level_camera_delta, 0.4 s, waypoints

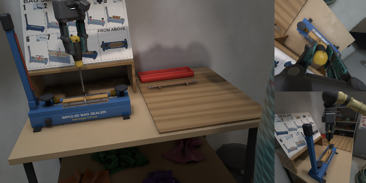R -207 179 800, 1 100 0, -81 1 -59, 31. Base. Camera 435, -3 40 92, 100 7 0

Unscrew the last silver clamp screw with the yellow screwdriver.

R498500516500599500469 B500500500
